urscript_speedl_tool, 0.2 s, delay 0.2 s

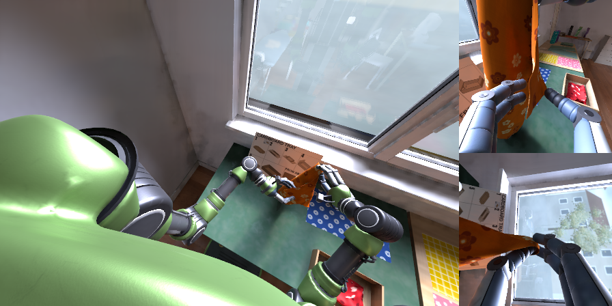R 363 535 289, -14 9 99, -1 -100 9, 0, tips 0 -5 145, 12 4 147, -12 3 147. L 284 685 246, 94 30 -15, -16 0 -99, 28, tips 0 23 145, 12 -22 146, -12 -22 146. Base. Camera 1010, 0 83 56, 100 0 0

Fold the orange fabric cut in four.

speedl(in_tool([0.000, 0.000, 0.000, 0.00, 0.00, 0.00]), a=5) # right
rq_move(254) # right
set_thumb([0.000, 0.000, 0.000]) # right
set_index([0.000, 0.000, 0.000]) # right
set_middle([0.000, 0.000, 0.000]) # right
speedl(in_tool([0.000, 0.000, 0.000, 0.00, 0.00, 0.00]), a=5) # left
rq_move(191) # left
set_thumb([0.000, 0.000, 0.000]) # left
set_index([0.000, 0.000, 0.000]) # left
set_middle([0.000, 0.000, 0.000]) # left
set_base([0.000, 0.000, 0.00])
